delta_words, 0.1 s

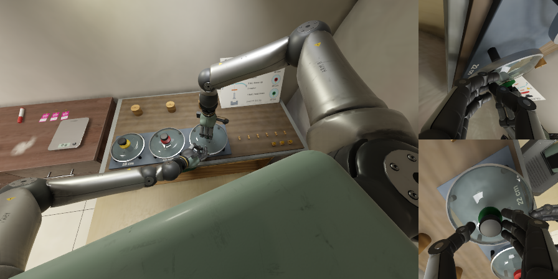R -3 622 424, 0 100 1, -25 1 -97, 47, tips 0 -33 144, 23 32 146, 0 32 147, -23 31 147. L -36 660 324, 49 57 65, -51 -42 75, 0, tips 0 10 141, 23 9 139, 0 -5 146, -23 1 144. Base. Camera 738, 0 86 51, 100 0 0

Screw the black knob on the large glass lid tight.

R left 1 ccw 27 close 2t500499500i500500500m500498500r500500500 L down 3 away 2 tipaway 0 open 2t500504502i500488507m500500501r500496502 B500500500
